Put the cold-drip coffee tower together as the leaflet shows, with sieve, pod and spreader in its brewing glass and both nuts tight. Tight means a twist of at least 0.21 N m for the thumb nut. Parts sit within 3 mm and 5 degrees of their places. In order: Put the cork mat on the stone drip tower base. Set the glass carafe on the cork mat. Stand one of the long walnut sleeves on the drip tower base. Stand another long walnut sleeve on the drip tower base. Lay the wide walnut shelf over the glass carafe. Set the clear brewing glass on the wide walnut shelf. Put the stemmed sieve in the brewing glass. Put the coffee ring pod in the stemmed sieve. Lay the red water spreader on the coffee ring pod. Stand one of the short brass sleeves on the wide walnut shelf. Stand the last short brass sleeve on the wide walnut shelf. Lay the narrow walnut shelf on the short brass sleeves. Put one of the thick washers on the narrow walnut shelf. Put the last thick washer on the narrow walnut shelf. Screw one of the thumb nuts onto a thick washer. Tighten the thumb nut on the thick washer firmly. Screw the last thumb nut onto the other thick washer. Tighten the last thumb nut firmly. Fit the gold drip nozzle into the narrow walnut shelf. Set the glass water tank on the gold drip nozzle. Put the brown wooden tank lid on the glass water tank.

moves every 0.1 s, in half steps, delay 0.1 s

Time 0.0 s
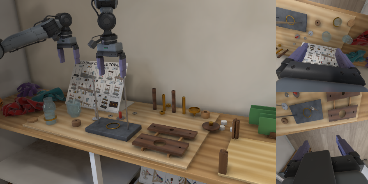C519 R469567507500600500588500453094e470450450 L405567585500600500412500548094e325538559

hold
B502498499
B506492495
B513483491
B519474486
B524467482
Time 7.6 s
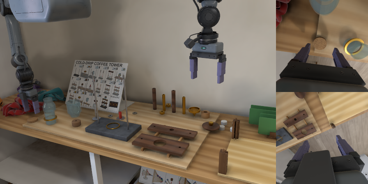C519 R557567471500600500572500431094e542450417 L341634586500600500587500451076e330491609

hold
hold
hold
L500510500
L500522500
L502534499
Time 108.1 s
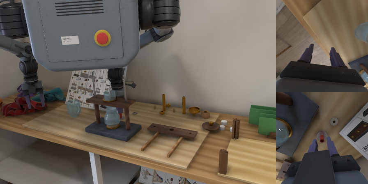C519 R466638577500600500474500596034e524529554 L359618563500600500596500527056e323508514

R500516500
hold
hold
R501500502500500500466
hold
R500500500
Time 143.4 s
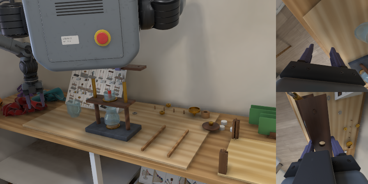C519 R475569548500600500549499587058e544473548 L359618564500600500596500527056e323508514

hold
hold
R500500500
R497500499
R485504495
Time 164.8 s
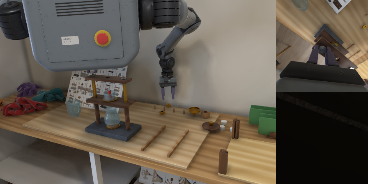C519 R536634607500600500600500500047e554521550 L440574554500600499600500501026e371477549

L500508500
L500518500
L502520499
L500516500
L498510501
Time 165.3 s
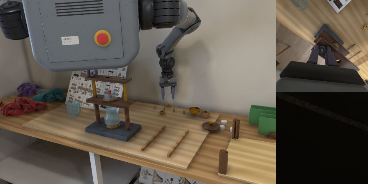C519 R536634607500600500600500500047e554521550 L440577553500600499600500501026e372479550

hold
L500502500
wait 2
L499502498
L498502497
L498502497
hold
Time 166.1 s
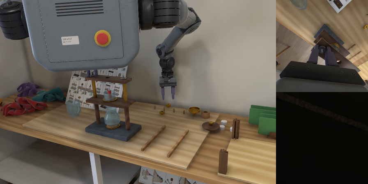C519 R536634607500600500600500500047e554521550 L440578553500600500600500501026e372480551

hold
L500502500
hold
hold
L499502498500500500510
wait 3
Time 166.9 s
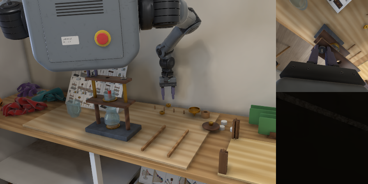C519 R536634607500600500600500500047e554521550 L440578553500600500600500501028e372480551

hold
hold
R500502500 L500496500
R501512497 L500482500e501482495
R501524495 L497466502
R501538495 L480464509
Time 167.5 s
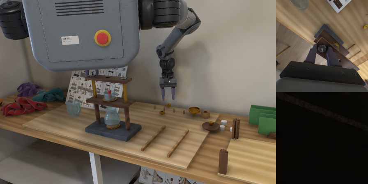C519 R536636607500600500600500500047e554522549 L439575553500600500600500501036e372478550

R500546496 L462472515
R498542497 L444494523
R500530500500500500460 L430520531498500501500
R499516503500500500460 L414536538
R500506500500500500460 L400546543e434526469
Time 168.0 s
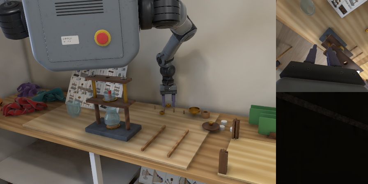C519 R536646606500600500600500500047e549529549 L425574560500600499600500501036e361477545

L398554543
R500500500500500500466 L402560542
L404566541
L406570540
L406572540
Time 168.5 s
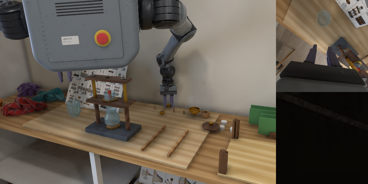C519 R536647606500600500600500500027e549530549 L398590572500600499600500501036e344487537

L408570541e472550484
L407570542
L407570539e480554486
L409564538503500501500
L417556536
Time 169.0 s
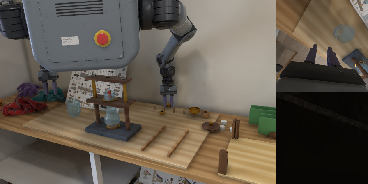C519 R536647606500600500600500500027e549530549 L375608582500600498600500501036e337500533

L439540530
L461526520
L480512509
hold
hold
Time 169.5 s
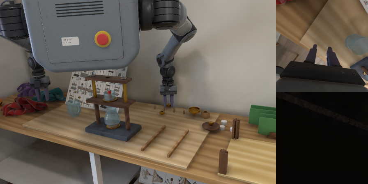C519 R536647606500600500600500500027e549530549 L359618589500600499600500501036e336506533

hold
hold
hold
L503500501
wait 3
R500480500
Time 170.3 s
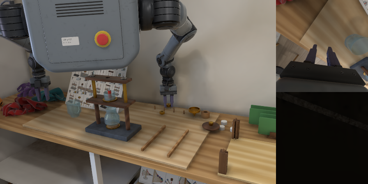C519 R536647606500600500600500500027e549530549 L360618589500600500600500501036e336506533

R499460498500496500500e518464503
R494446497500482500500 L501500502
R481442490500466500500
R471452482499448498500
R464464477499434498500
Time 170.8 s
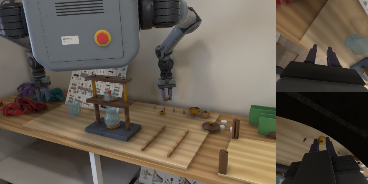C519 R533634605500600501598500520027e554520549 L360618589500600499600500501036e337506533

R457470477500426500500e507472500
R457468477498424501500
R457466474498422501500e502474503
R456466475500420500500e501474502
R456466475500420500500e492466507
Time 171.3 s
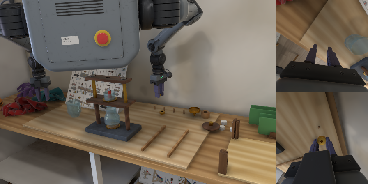C519 R521625598500600500560500580027e556511550 L360618589500600500600500501036e337506533

R457464477500422500500e494472506
R457464477500422500500e495474503
R458466476499420498500
R458464476499420498500
R457462477500422500500e492476502
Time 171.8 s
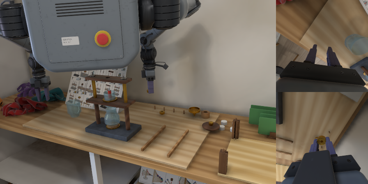C519 R509616591501600500488500599027e554503551 L360618589500600499600500501036e337506533

R458464476498422501500
R457466474498420501500
R457464477500420500500
R457464477500422500500
R457464477500420500500
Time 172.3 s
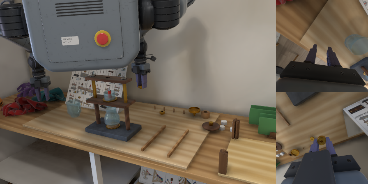C519 R497606585500600500423500563027e550495552 L360618589500600499600500501036e337506533

R456464475500420500500e469456502
R457464474500420500500e466458501
R458464476500422500500e465458499
R458466476499422498500e464458498
R457464477500420500500e463460496
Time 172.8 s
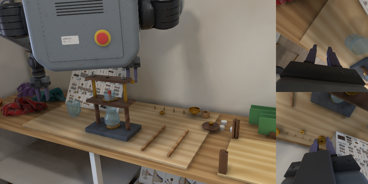C519 R486597578500600501400500499027e541483553 L360618589500600499600500501036e337506533

R457464477498420501500e464460493
R457464477500422500500
R456464475500422500500
R456464475498420501500
R458464476497420499500
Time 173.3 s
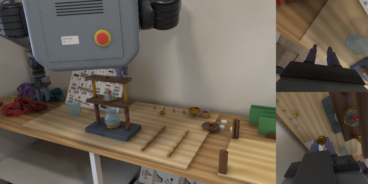C519 R473586571500600501434500425027e531472551 L360618589500600499600501501036e337506533

R458464476500422500500e460458482
R457464477500422500500e458458478
R458466476500420500500e460462479
R456466475500420500500e462464478
R454468476500420500500e461466476
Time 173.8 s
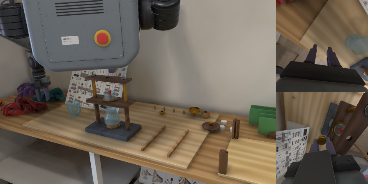C519 R461576564500600501505501400027e520461546 L360618589500600499600500501036e337506533

R456472475500422500500e458470476
R455472473498422501500e459470473
R453474474498420501500
R453478474500422500500
R453480474500426500500
